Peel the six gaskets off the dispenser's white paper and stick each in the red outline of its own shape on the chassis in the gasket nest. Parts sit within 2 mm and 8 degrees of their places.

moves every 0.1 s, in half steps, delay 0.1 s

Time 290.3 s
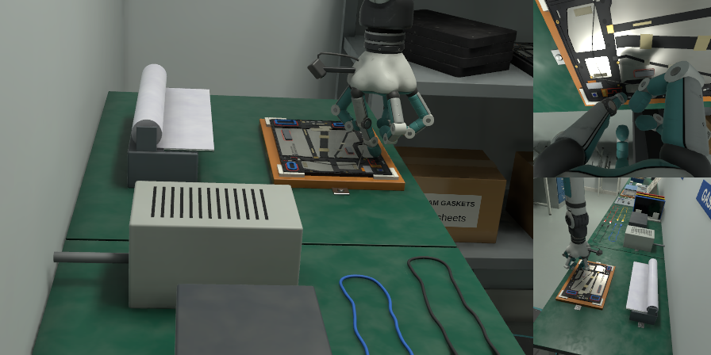C522 R548613572503600491584502554021t500499647i526492608m516522608r485522608l474492608e562450585

hold
hold
hold
hold
hold
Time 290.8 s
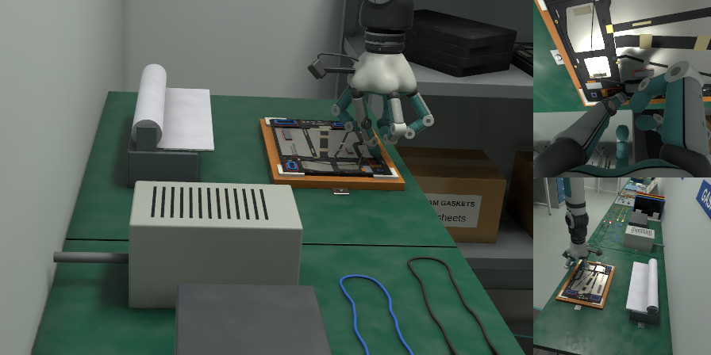C522 R549613572503600491584502554021t500499647i526492608m516522608r485522608l474492608e562450585

hold
hold
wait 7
R505498504494502498500
R504498506488504498500
R502498507484508499500
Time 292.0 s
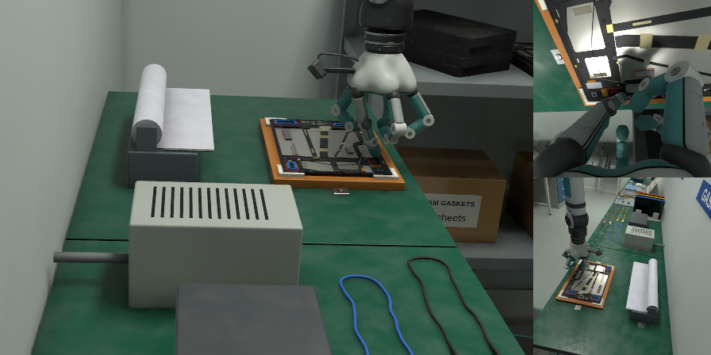C522 R549613572503599490584503554021t500499647i526492608m516522608r485522608l474492608e562450585

R500498506484510499500
R501498504484510499500
R501498503484512497500
R501498503487514496500
R501498503489516494500
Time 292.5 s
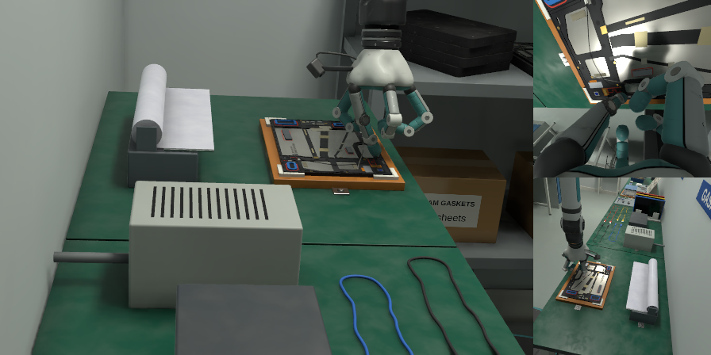C522 R549613573504597476589508545021t500499647i526492608m516522608r485522608l474492608e558451592

R503498505490520492500
R501498504492524493500
R501498503494526492500
R501498503497526491500
R500498500499528489500
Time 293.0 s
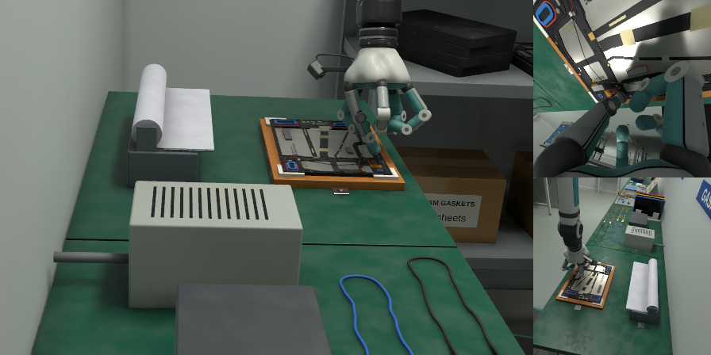C522 R548613573504594467596505526021t500499647i526492608m516522608r485522608l474492608e556453597

R498498499499528489500
R500498500501528492500
R499498502501526492500
R499498502501522492500
R499498502501520492500
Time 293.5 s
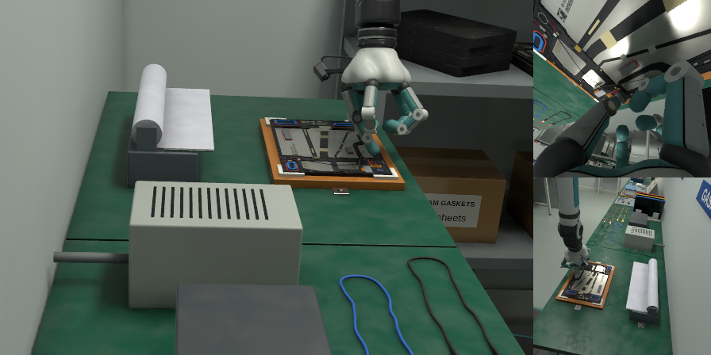C522 R548613572504594466600496501021t500499647i526492608m516522608r485522608l474492608e556453597

R499500502502518494500
R499500502501514496500
R502500501499510496500
R502498501
R502498501500500500500
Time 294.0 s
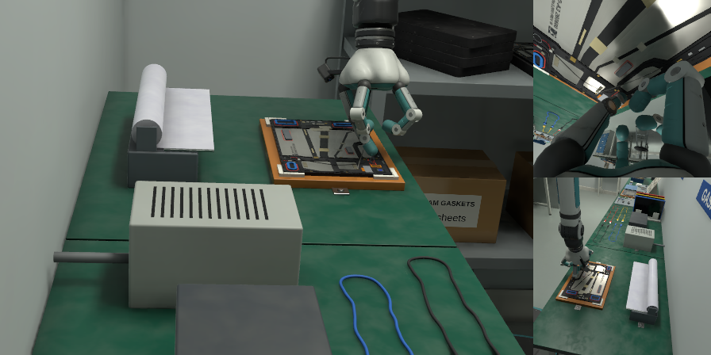C522 R547613572505594466599490486021t500499647i526492608m516522608r485522608l474492608e556453597

hold
hold
hold
hold
hold
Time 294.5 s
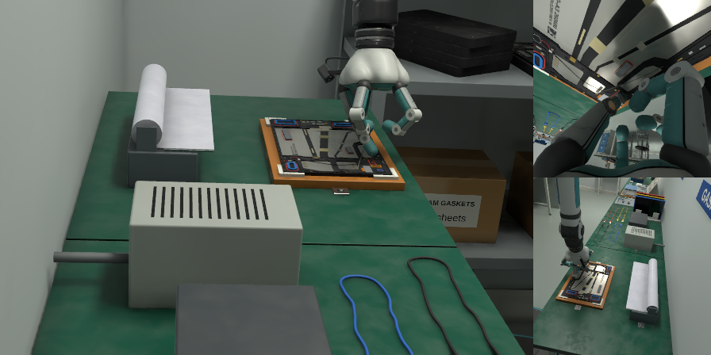C522 R547613572505594466598490486021t500499647i526492608m516522608r485522608l474492608e556453597

hold
R501498503
hold
hold
hold
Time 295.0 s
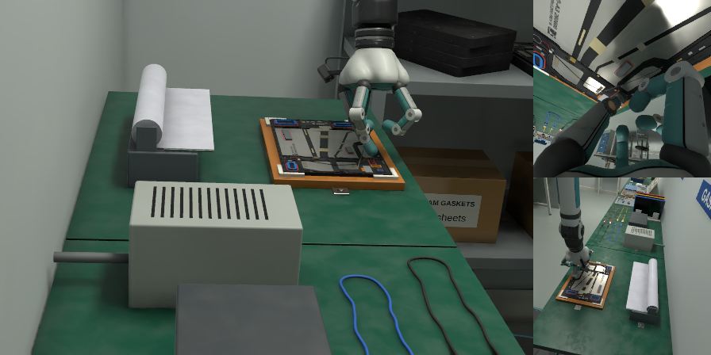C522 R547613572505594466598490486021t500499647i526492608m516522608r485522608l474492608e556453597

hold
hold
hold
hold
hold
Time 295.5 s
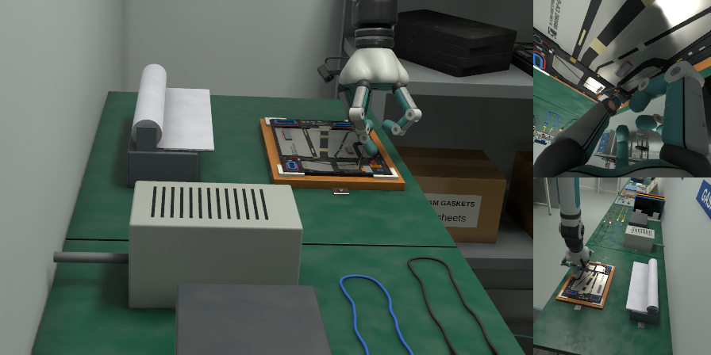C522 R547613572505594466598490486021t500499647i526492608m516522608r485522608l474492608e556453597

hold
hold
R502498501504498501500
R500498500507494504500
R500498500509490505500
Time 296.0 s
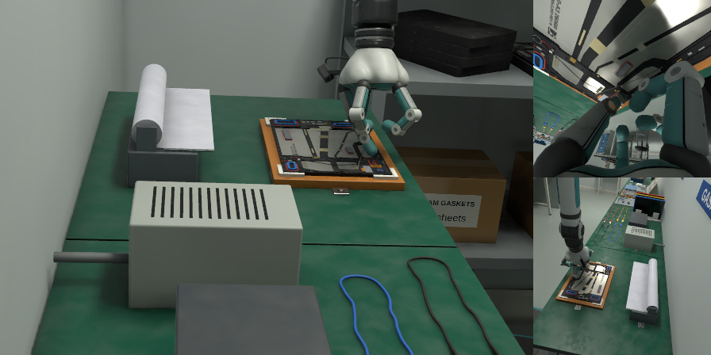C522 R547613573505594467599490486021t500499647i526492608m516522608r485522608l474492608e556453597

R499500502509488503500
R497500501511484506500
R498500499513480506500
R498500499513476506500
R498500499515472507500
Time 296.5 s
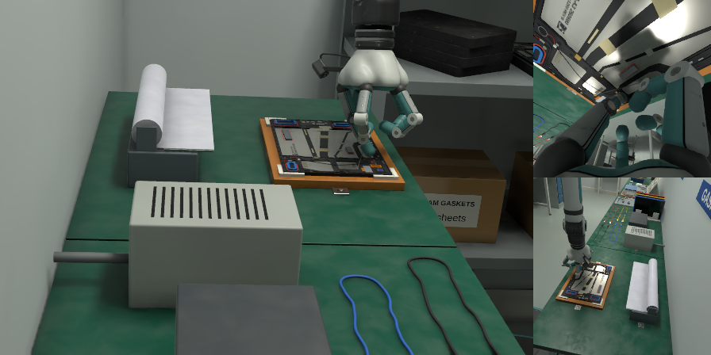C522 R546614572504597477600496499021t500499647i526492608m516522608r485522608l474492608e558452592

R496498499514468509500
R497498497510464508500
R496498499507462504500
R496498501505462504500
R494498500505460504500
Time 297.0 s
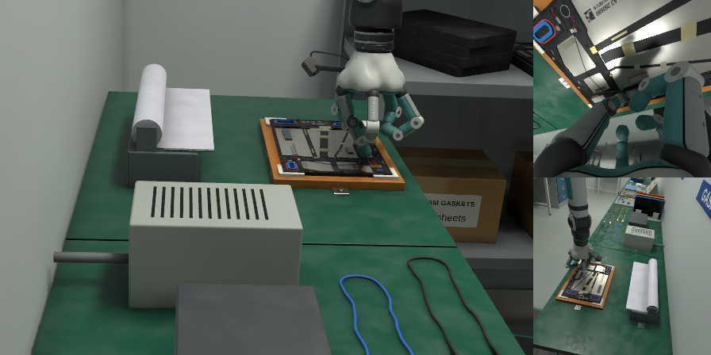C522 R545614572503599488596500529021t500499647i526492608m516522608r485522608l474492608e560451587

R494500498503460503500
R494500498501460503500
R496498499501460504500
R494498498499462504500
R495498496499462502500
